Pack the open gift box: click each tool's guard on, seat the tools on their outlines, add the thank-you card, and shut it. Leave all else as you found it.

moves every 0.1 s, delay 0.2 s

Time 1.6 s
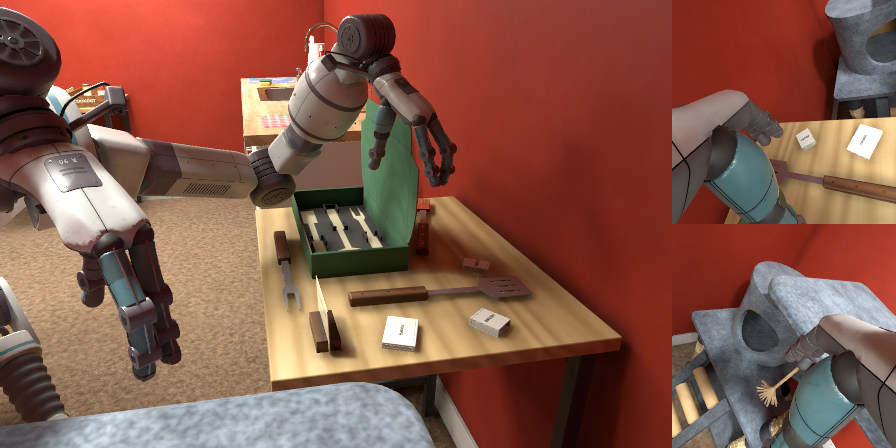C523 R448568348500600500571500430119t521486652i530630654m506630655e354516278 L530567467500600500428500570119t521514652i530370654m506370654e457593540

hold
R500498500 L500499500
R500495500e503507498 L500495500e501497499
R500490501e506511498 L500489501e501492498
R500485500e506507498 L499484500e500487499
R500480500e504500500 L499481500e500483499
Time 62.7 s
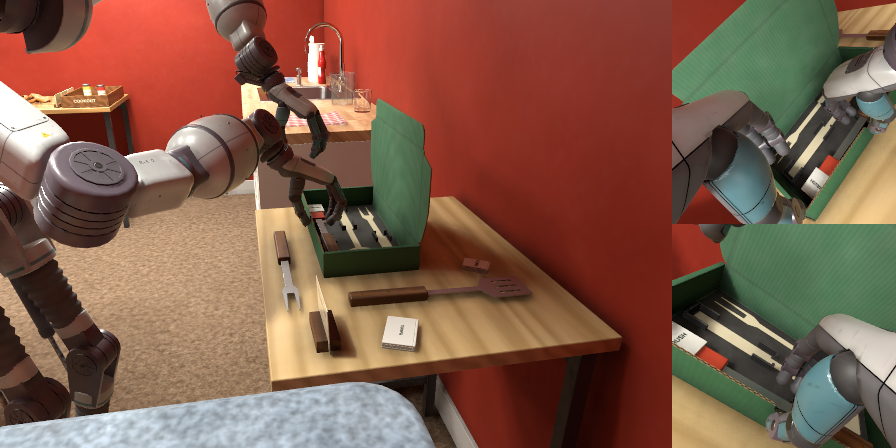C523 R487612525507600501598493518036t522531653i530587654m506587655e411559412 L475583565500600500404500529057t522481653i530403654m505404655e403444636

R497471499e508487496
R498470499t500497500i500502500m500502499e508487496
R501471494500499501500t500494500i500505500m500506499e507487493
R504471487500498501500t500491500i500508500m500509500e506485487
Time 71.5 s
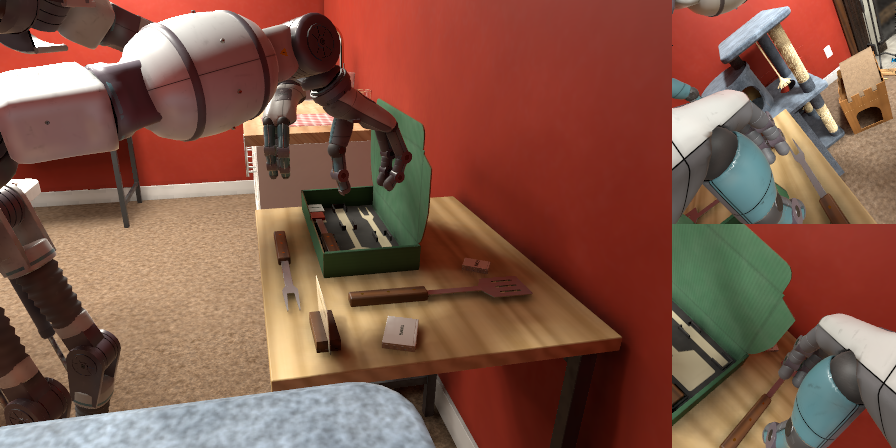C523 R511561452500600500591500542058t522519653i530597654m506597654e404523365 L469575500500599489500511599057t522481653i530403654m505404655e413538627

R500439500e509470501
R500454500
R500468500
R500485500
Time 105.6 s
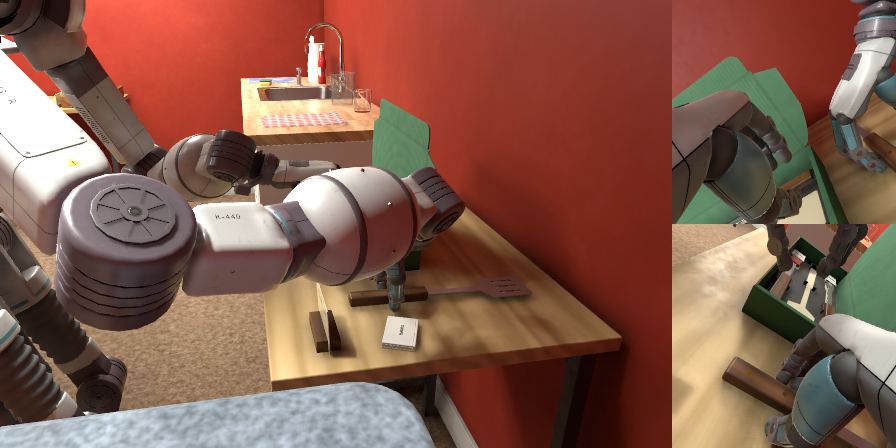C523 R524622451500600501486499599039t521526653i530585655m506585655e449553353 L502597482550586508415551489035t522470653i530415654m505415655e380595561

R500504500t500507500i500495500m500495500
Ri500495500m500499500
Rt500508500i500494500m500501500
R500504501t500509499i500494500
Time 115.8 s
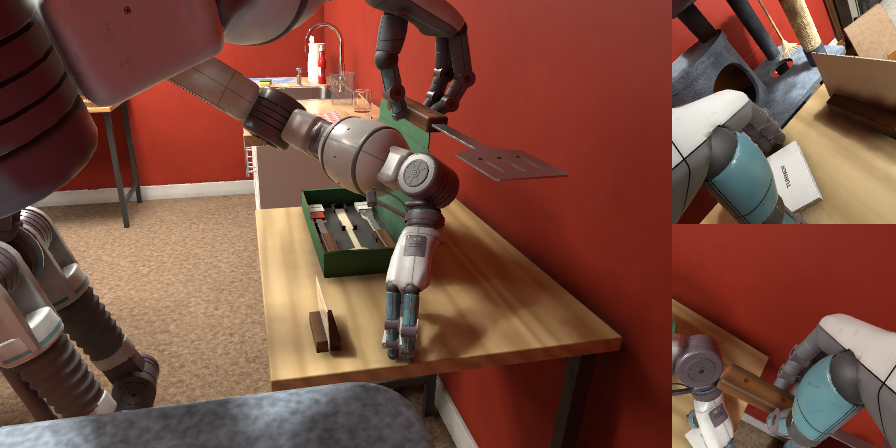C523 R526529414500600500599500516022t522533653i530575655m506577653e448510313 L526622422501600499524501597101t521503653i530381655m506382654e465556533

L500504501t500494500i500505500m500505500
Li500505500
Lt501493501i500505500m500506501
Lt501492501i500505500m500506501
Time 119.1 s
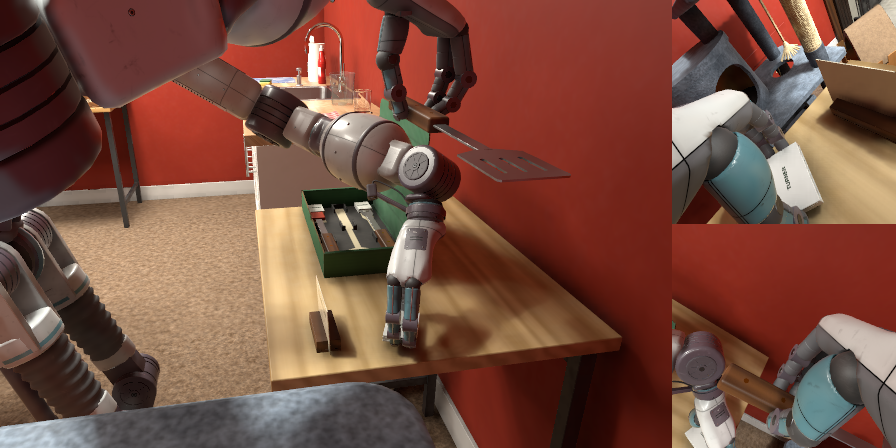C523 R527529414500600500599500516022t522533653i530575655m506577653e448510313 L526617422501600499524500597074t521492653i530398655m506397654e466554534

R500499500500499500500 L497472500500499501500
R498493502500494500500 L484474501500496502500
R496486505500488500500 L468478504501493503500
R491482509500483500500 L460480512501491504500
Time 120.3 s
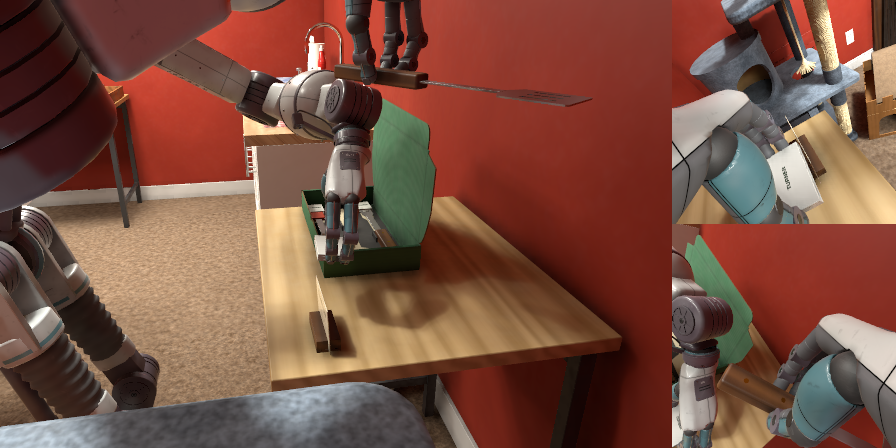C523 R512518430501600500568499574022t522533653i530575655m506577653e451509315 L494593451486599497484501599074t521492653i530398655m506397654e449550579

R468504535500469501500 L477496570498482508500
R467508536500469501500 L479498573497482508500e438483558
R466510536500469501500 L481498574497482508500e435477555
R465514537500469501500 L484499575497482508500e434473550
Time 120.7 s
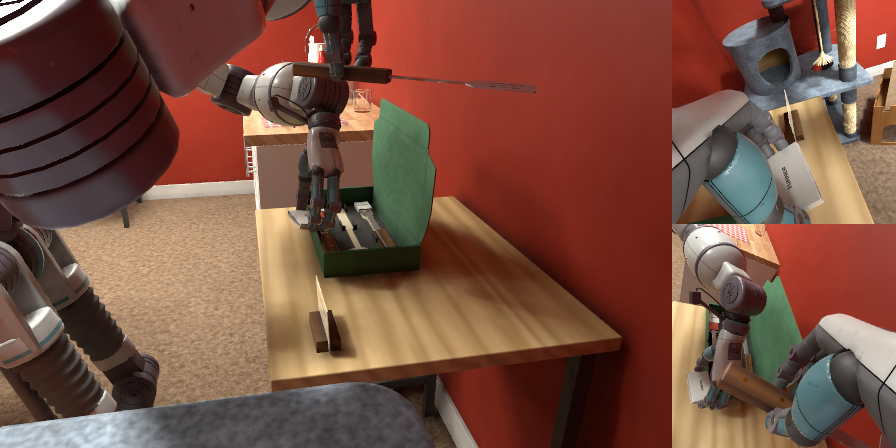C523 R499519444501600501530499595022t523533654i532574655m506577653e460514323 L484590479477597489460501592074t522492653i530398655m506397654e425546604

R465517537500468501500 L486500574496482507500e434470543
R466522536500468501500 L489502573496482506500e436468537
R467525535500469501500 L492502571495482506500e440466530
R468530534500470501500 L496503568495482506500
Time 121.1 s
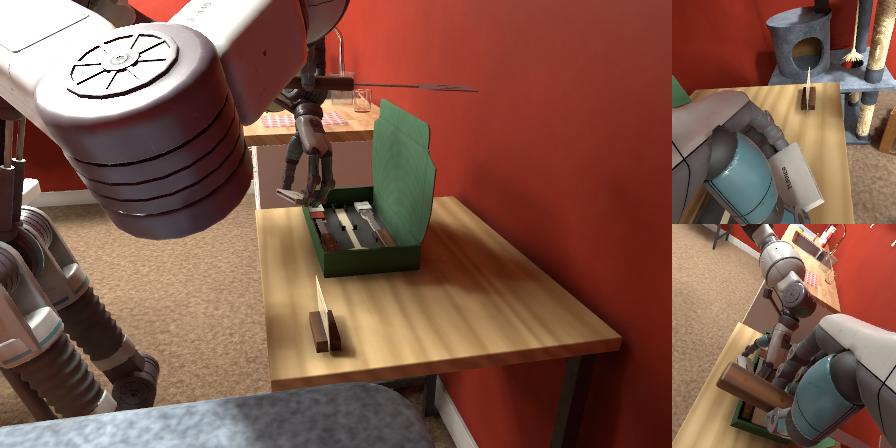C523 R485526459500600501485499599022t523533654i532574655m506577653e470522336 L478590509473593477437501578074t522492653i530398655m506397654e398534623

R470532532500471500500 L499503565495483505500
R472537530500472500500 L502505560495484505500
R474541528500473500500t503532490i497475489 L505506555495484504500t501465495
R477546525500474501500e507526536 L509506548495485503500
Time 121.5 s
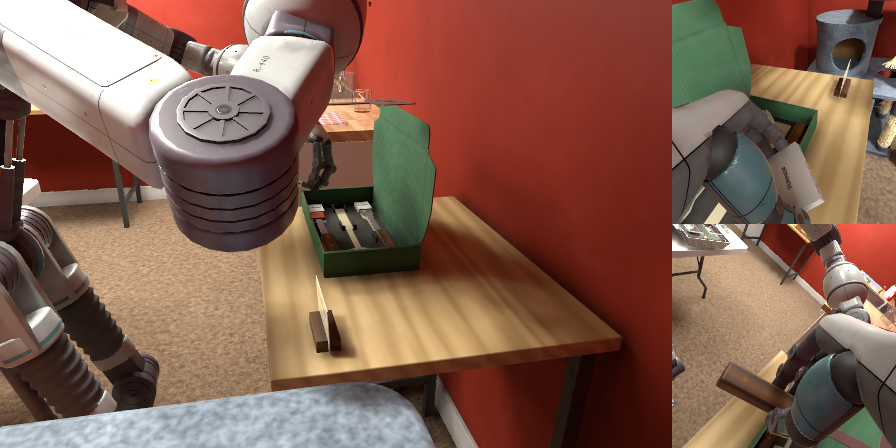C523 R473539473500600501446499584022t523533654i532574655m506577653e478534353 L478591535473589463420501560074t522492653i530398655m506397654e378522631

R479550522500476501500 L512506541496486503500
R483555518500478500500 L516507533496487503500
R486559515500480500500 L520508524496488502500
R490564511500482500500 L525508514496489501500
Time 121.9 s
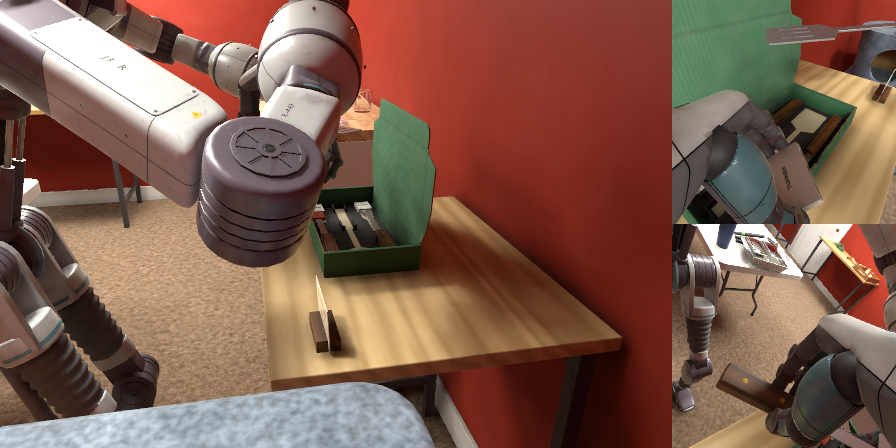C523 R464560482499600501420499560023t523533654i532574655m506577653e479545366 L483594553477585452409500542074t522492653i530398655m506397654e371517633

R494564506500485500500 L526507506497491501500
R497542502500491499500 L518505501499494500500
R499515500
R500499500501500499500 L500499499
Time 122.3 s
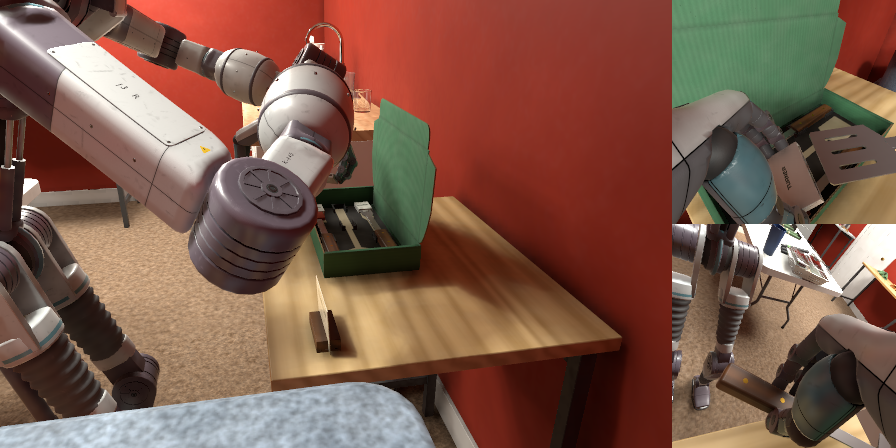C523 R461585486498600500409498542023t523533654i532574655m506577653e475556372 L493597556482582445405500530074t522491653i530398655m506397654e375522632

hold
hold
hold
hold
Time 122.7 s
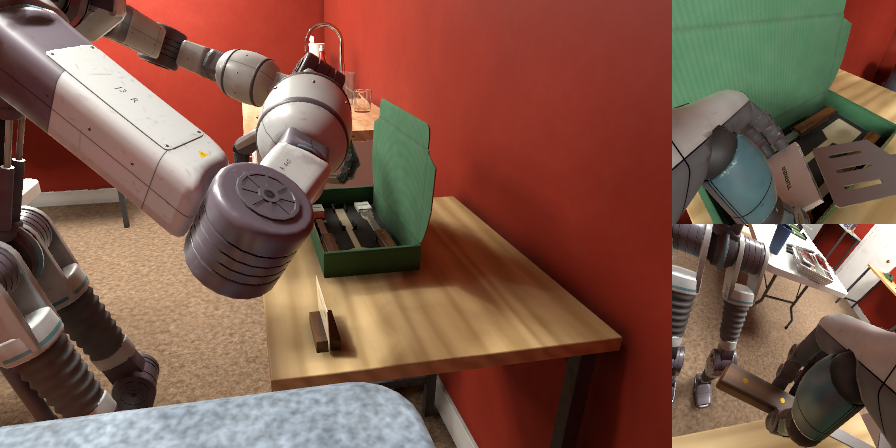C523 R461584486499600500409499542023t523533654i532574655m506577653e475556372 L493596556483582446405500530074t522492653i530398655m506397654e374521632

R501499500
hold
hold
R500499500
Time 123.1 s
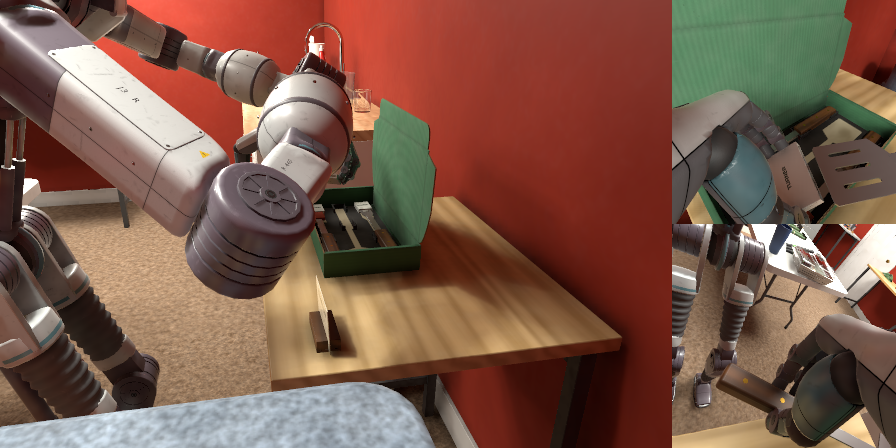C523 R462584486499600500409499542023t523533654i532574655m506577653e475556372 L493596556483582446405500530074t522492653i530398655m506397654e374521632

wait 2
L501500504
R500499500501500500500 L502500507e502497501
R500499499505500498500 L502500506
R499500498508500497500
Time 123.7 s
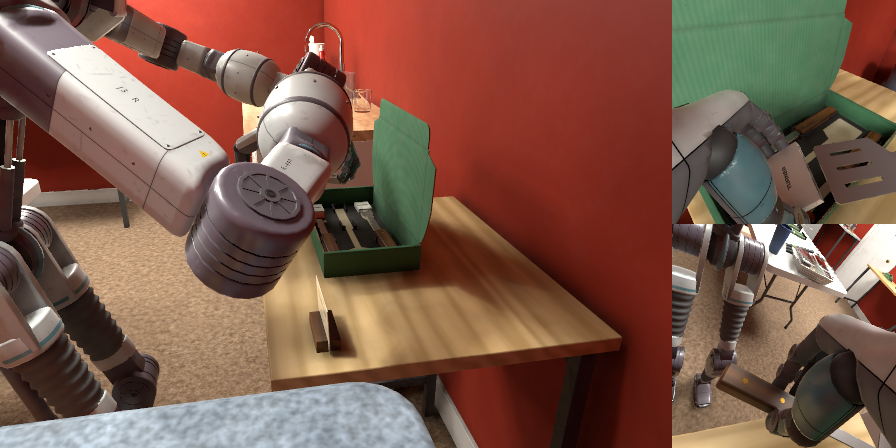C523 R462584486499600501409498542023t523533654i532574655m506577653e475556372 L493596557483582446405500530074t522492653i530398655m506397654e375521632

R499500497506500498500
hold
hold
hold
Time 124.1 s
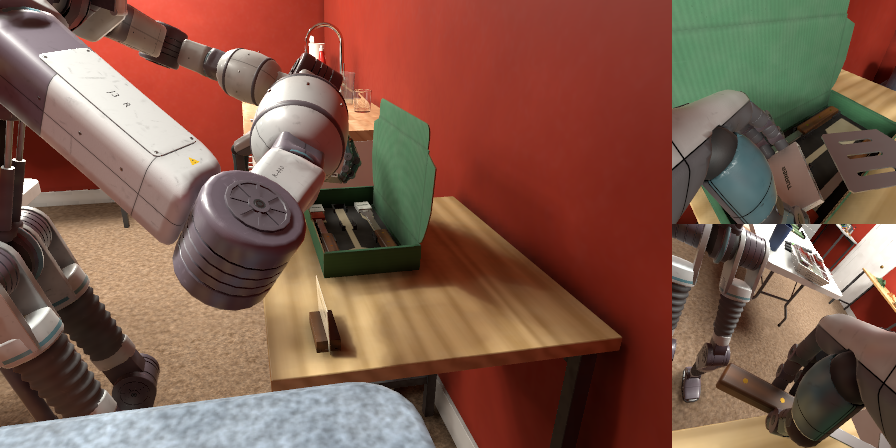C523 R461584485501600508409498542023t523533654i532574655m506577653e472557368 L493596558483582446405500530074t522492653i530398655m506397654e375521632

hold
R500499500
hold
R499499500 L499499500
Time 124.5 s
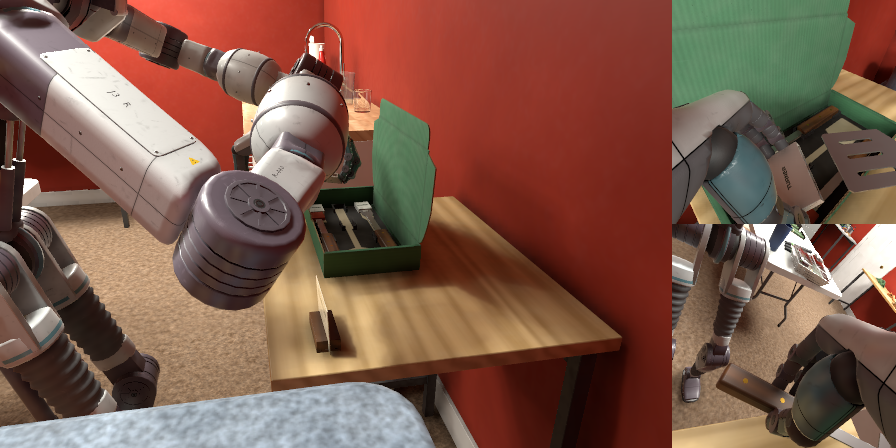C523 R462584485501600508409498542023t523533654i532574655m506577653e473557368 L494596558483582446405500530074t522492653i530398655m506397654e375521632

hold
hold
hold
L495497496499499500500
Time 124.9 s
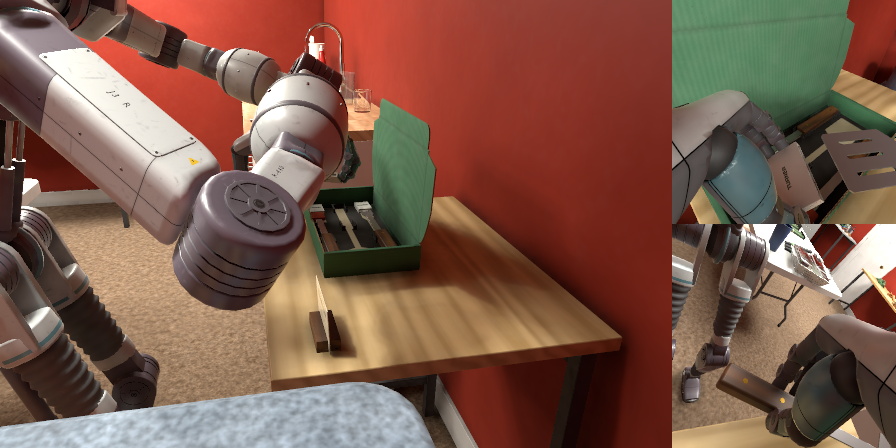C523 R461584485501600508409498542023t523533654i532574655m506577653e473557368 L493596558483582446405500530074t522492653i530398655m506397654e375520632

L489495493498497500500
L485493492498496499500
L485493493499496499500
L489492494499497500500
L492491495499498500500
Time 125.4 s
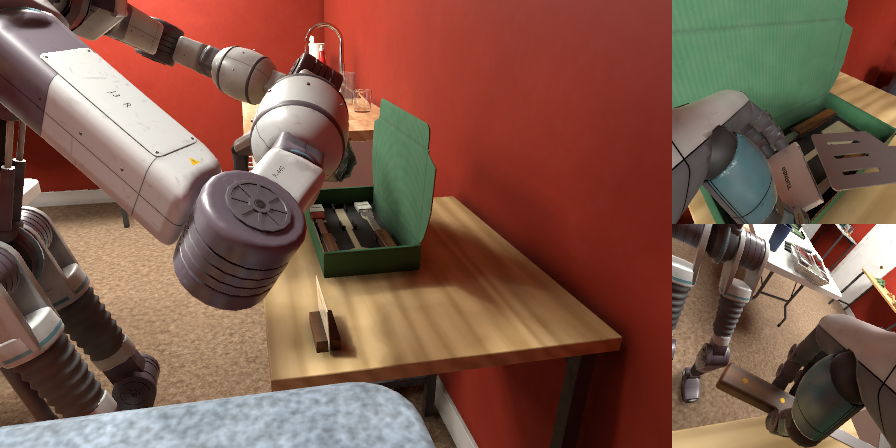C523 R461584485501600508409498542023t523533654i532574655m506577653e473557368 L489594555486581443403501526074t522492653i530398655m506397654e370516633

L496489497
L498488499
L500492500
hold
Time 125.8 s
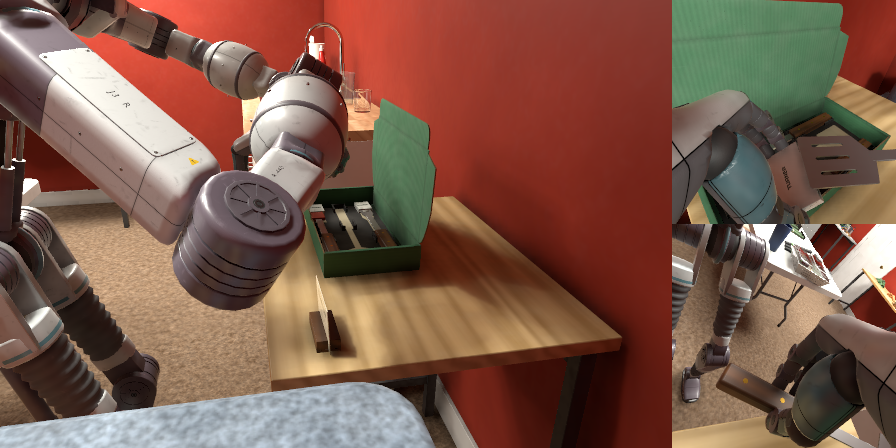C523 R461584485501600508409498542023t523533654i532574655m506577653e473557368 L486590554488581443403502523074t522492653i530398655m506397654e367512634

hold
hold
L501498503501500500500
L501497506502500500500
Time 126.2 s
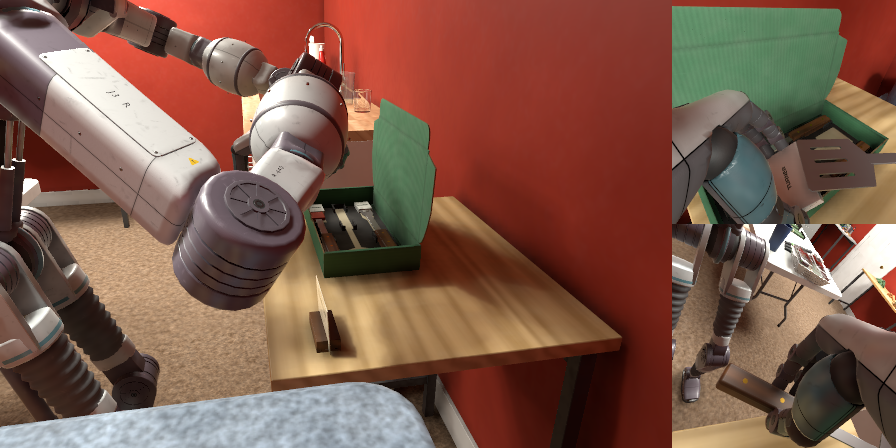C523 R461584485501600508409498542023t523533654i532574655m506577653e472557368 L486589554488581442403502524074t522492653i530398655m506397654e367512634

L502496508503500500500
L502496507503501500500
L501495504t500466496
L500496501
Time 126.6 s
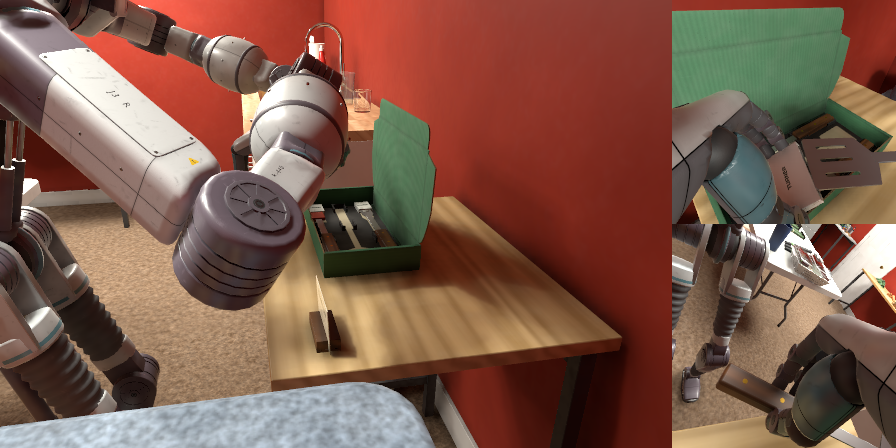C523 R461584485501600508409498542023t523533654i532574655m506577653e472557368 L487587557487583445403501524074t522492653i530398655m506397654e367511634

L500497500
hold
hold
hold
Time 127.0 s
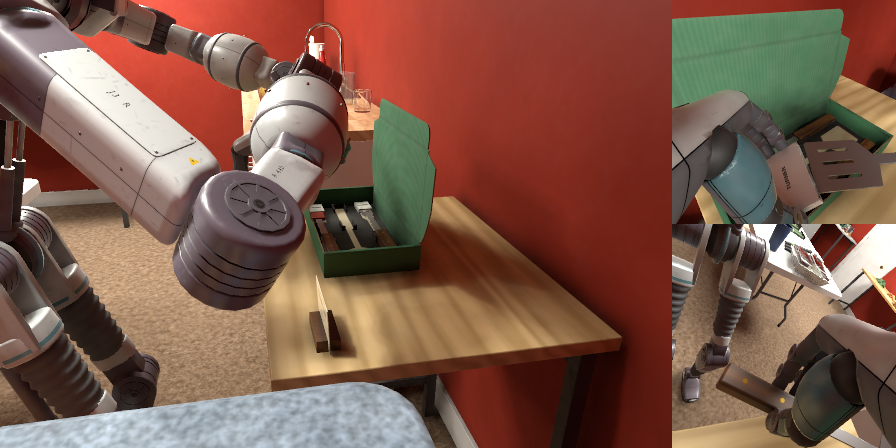C523 R461584485501600508409498542023t523533654i532574655m506577653e472557368 L487586557487583446403501524074t521492653i530398655m506397654e367511635

L500501499
L500500497502499500500t503465496
L502498495509499499500
L504494494517501496500
L504491493523503494500
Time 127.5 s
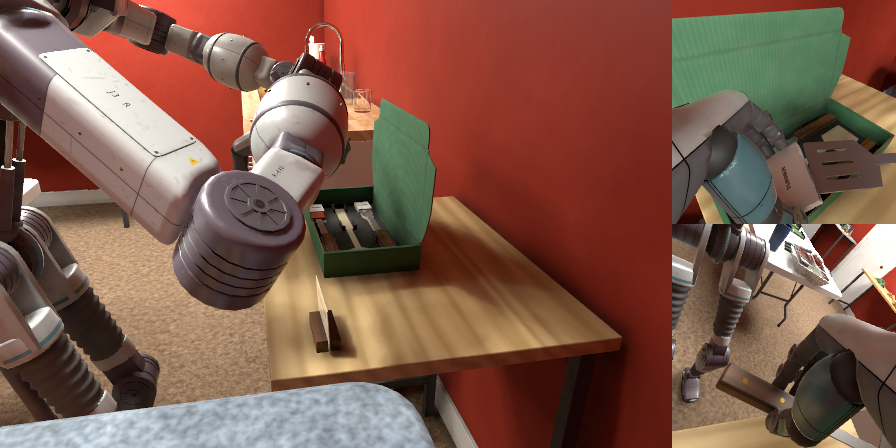C523 R461584485501600508409498542023t523533654i532574655m506577653e472557368 L487586556488586450403500524074t521492653i530398655m506397654e367510635

L501492491526504493500
L499493489527506493500
L497494488526508493500
L496496488520507494500
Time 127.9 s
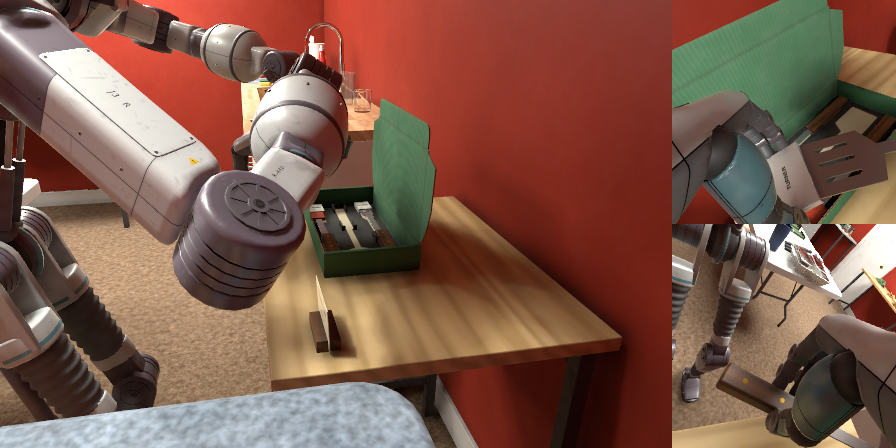C523 R461584485501600508409498542023t523533654i532574655m506577653e473557368 L488584554495598482404501529074t521492653i530398655m506397654e371511634

L494499487512505496500
L493500486
L493501484
L494501483e506503499
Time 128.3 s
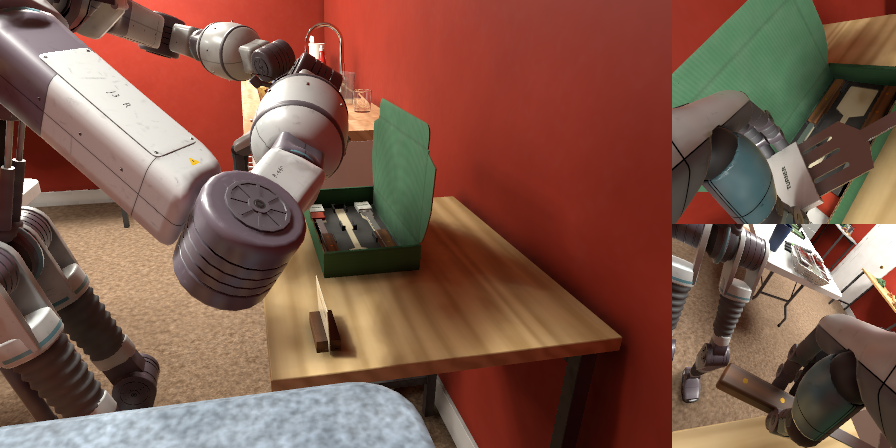C523 R461584485501600508409498542023t523533654i532574655m506577653e473557368 L486583549501600502407500536074t521491653i530398655m506397654e375514634

L494501484500500500500
L495499487
L495501489
L496501491
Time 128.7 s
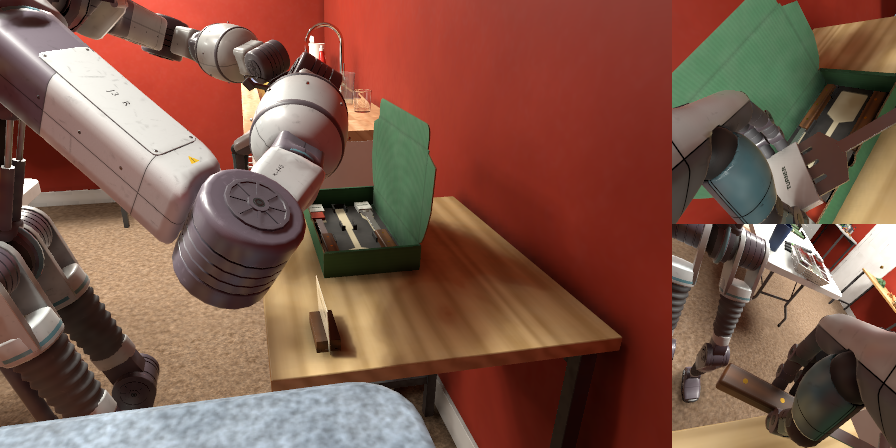C523 R461584485501600508409498542023t523533654i532574655m506577653e472557368 L484583543501600502407501536074t521491653i530398655m506397654e377516633

L496501490
Lt506466496m500512498
L498500494
L498500495
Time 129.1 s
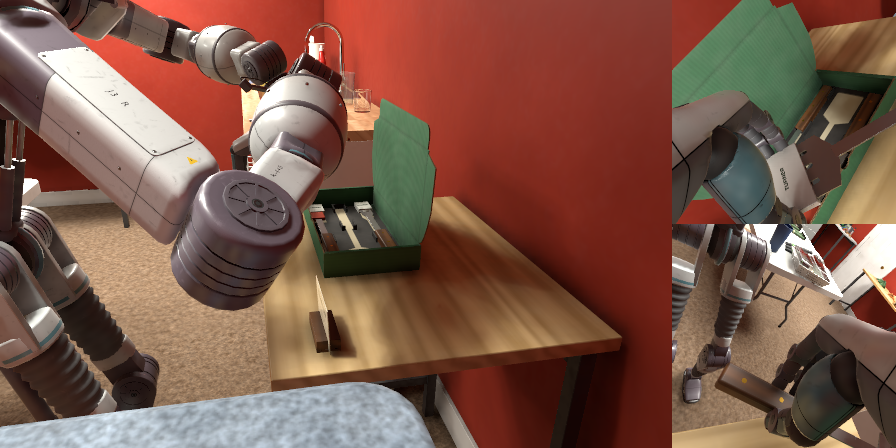C523 R461584485501600508409498542023t524532654i533574655m506577653e472557367 L483583541502600503407501536074t518491653i529398655m505397654e378517633

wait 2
L499500499
L501500502
L502500505
L502500506
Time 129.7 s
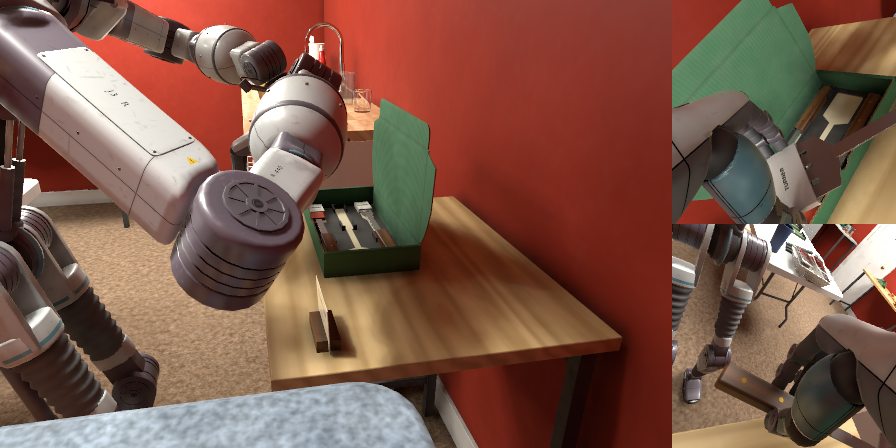C523 R461584485501600508409498542023t524532654i533574655m506577653e472557368 L483583542502600502407501536074t520491653i529398655m505397654e377517633

L501499505
hold
hold
hold
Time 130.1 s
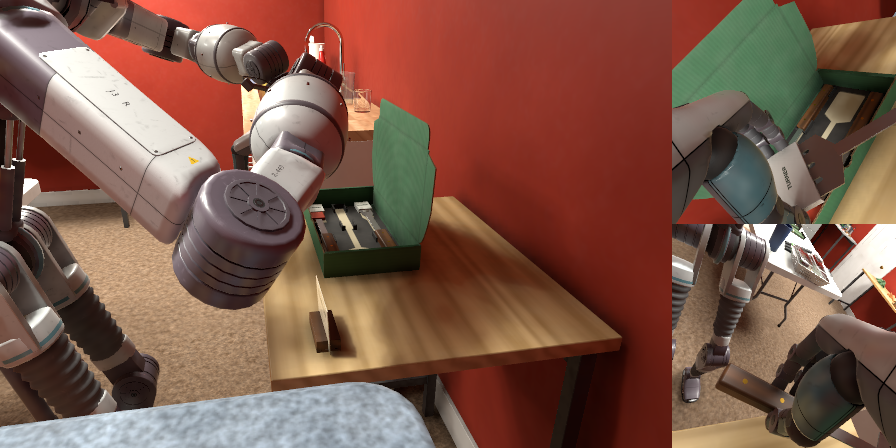C523 R461584486501600508409498542023t523532654i532574655m506577653e472557368 L484583543501600502407501536074t523492653i530398655m505398654e377516633

L500501500t501482499i500511499m500506499
L500501499t499500500i500501500m500501500
Lt500501500i500499500m500499500
hold
Lt500499500i500499500m500499500
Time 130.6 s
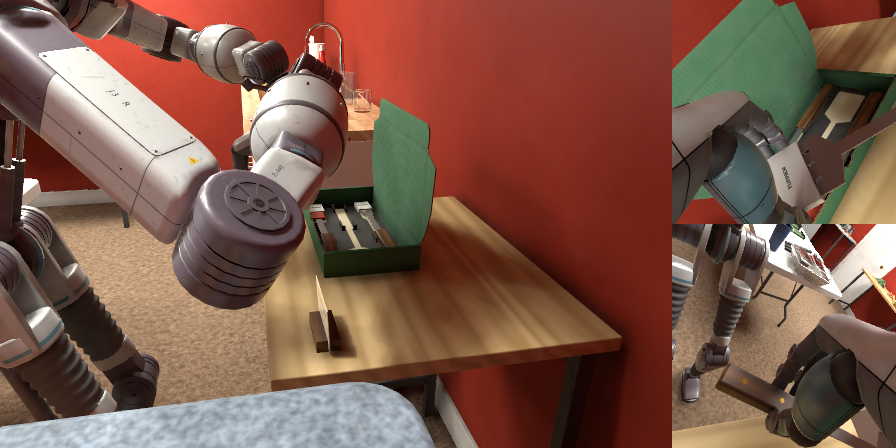C523 R461584485501600508409498542023t523532654i532574655m506577653e472557368 L484583543501600502407501537076t523494653i530397655m506397654e377516633

L500498500t501500500i500499500m500499500
L500492500t500504500i500495500m500494500
L500484501t499507500i500489500m500489500
L503479508
L506476516t499502500i500495500
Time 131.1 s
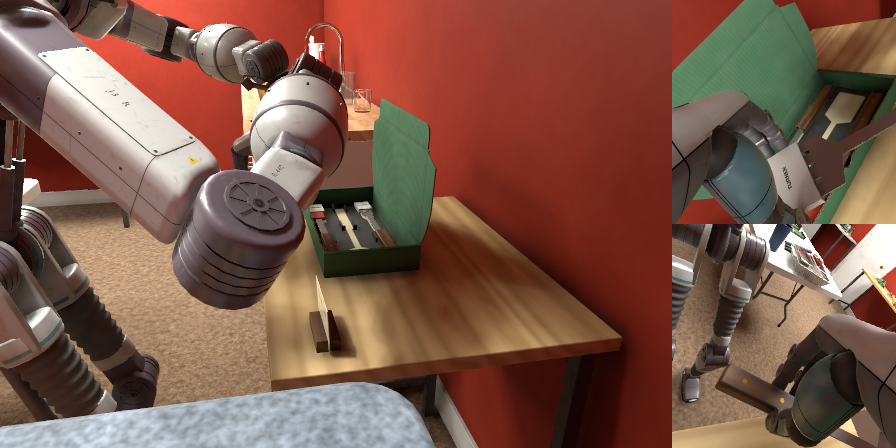C523 R461584485501600508409498542023t523532654i532574655m505577653e472557368 L484581543501600502407501536083t523496653i530393655m505393655e377515633

L509475523t499499500m500499500
R497498500501501500500 L509476525
R483490499501507500500 L507480519500502500500
R468482499501515501500 L502484510500505500500t500499500
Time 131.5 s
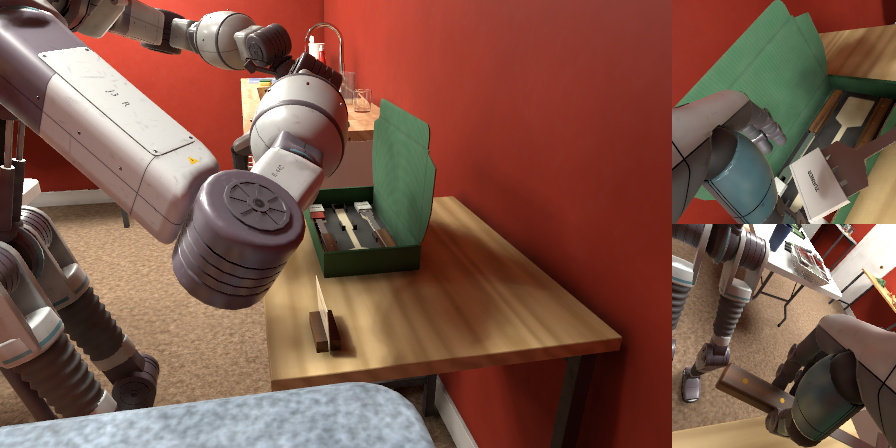C523 R461584485501600508409498542023t523532654i532574655m505577653e472557368 L487571550501600502407501536094t522500653i530385655m505385654e374509634

R463480502501521502500e490503484 L498488509500506500500t500499500
R467483507502524502500 L497491513500507500500
R476487513502527502500 L498495517500508500500
R483491518503530503500 L498499520499509500500
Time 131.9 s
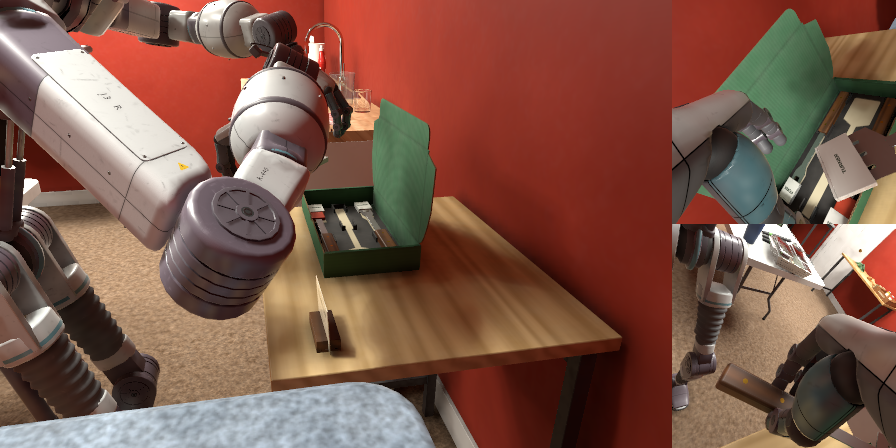C523 R450578486502600509421496561023t523532654i532574655m505577653e469558363 L488565556502600502409501542093t522499653i530385655m505385655e371505635

R490495523504532503500 L498501524499509500500
R495498527504533502500 L497503526500509501500
R501500530504535501500 L496505528500510501500
R506503533504536501500 L496508530500511501500
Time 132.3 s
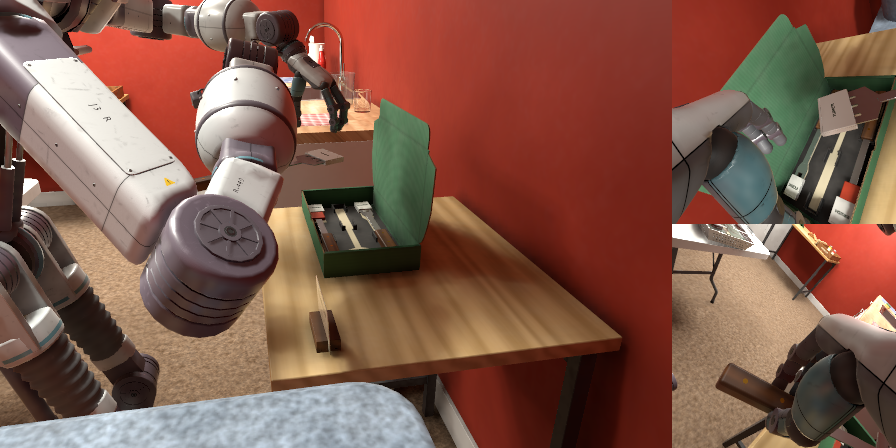C523 R443575494503599511454492588023t523532654i532574655m505577653e464565364 L487565564502600501416501554093t522499653i530385655m505385655e366501636

R512506536505538500500 L496509532500511500500
R517509539505538500500 L496510532500511500500
R521511540505539499500 L495511532500511501500
R526513540504539498500 L496512532500511501500
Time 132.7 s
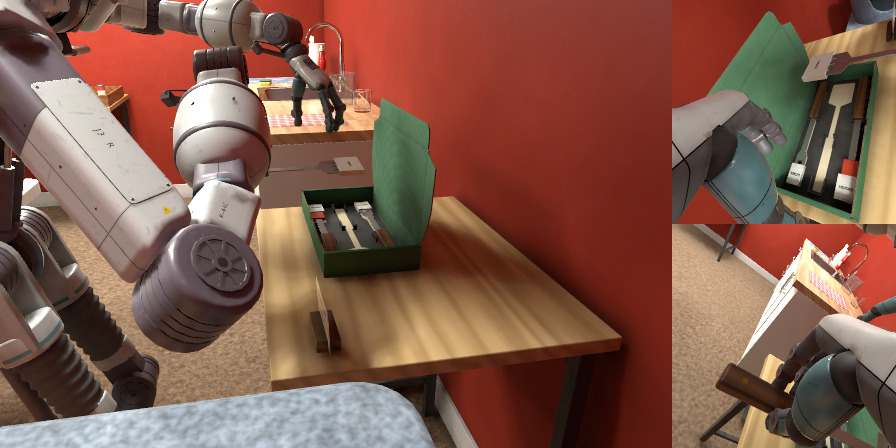C523 R447577508507599513504487599023t523532654i532574655m505577653e455579377 L485568577502600501425500566093t522499653i530385655m505385655e362498636

R530515540503538497500 L496512532500511500500
R534517541503537497500 L496513531500511500500
R538519540503537496500 L496512529500510501500
R541521538502536496500 L497512527500510501500
